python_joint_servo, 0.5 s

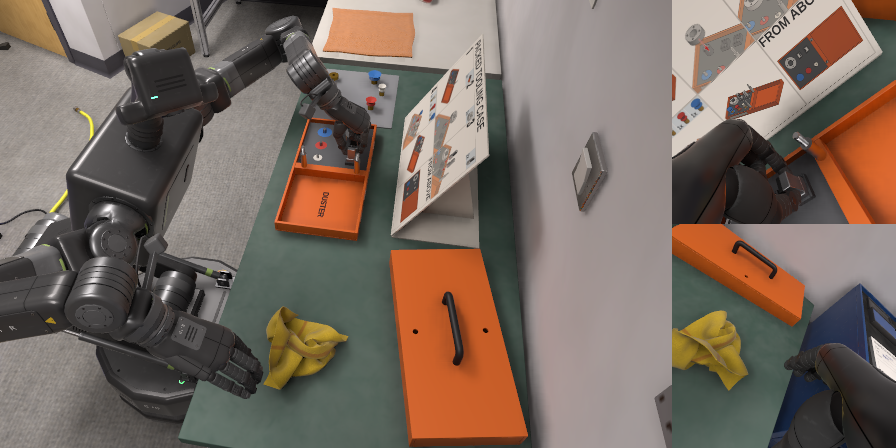R joints 61 127 -17 123 119 -62 18, 388 -405 149, 0 0 -100, 100 0 0, 96, tips 15 -12 123, 21 106 124, 4 106 125, -13 107 122, -28 104 102. L joints 119 59 -74 127 73 -91 66, 506 209 57, 0 0 -100, -100 1 0, 4, tips 15 -32 124, 16 -59 125, 7 -45 63, -10 -43 56, -22 -41 51. Torso joints 82. Base. Camera 614 -693 862, -10 64 -77, 99 16 0
right.servo_j([1.068, 2.224, -0.300, 2.138, 2.069, -1.090, 0.317])
right.gripper.move(0.096)
right.move_thumb(0.015, -0.012, 0.123)
right.move_index(0.021, 0.106, 0.124)
right.move_middle(0.004, 0.106, 0.125)
right.move_ring(-0.013, 0.107, 0.122)
right.move_little(-0.028, 0.104, 0.102)
left.servo_j([2.072, 1.029, -1.300, 2.216, 1.281, -1.590, 1.146])
left.gripper.move(0.004)
left.move_thumb(0.015, -0.032, 0.124)
left.move_index(0.016, -0.059, 0.125)
left.move_middle(0.007, -0.045, 0.063)
left.move_ring(-0.010, -0.043, 0.056)
left.move_little(-0.022, -0.041, 0.051)
torso.move(0.082)
base.move(0.000, 0.000, 0.000)

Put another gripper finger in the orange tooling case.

right.servo_j([1.068, 2.224, -0.299, 2.138, 2.070, -1.091, 0.316])
left.servo_j([2.071, 1.029, -1.301, 2.217, 1.281, -1.590, 1.146])
left.gripper.move(0.007)
left.move_thumb(0.016, -0.031, 0.124)
left.move_index(0.016, -0.060, 0.125)
left.move_little(-0.021, -0.041, 0.051)
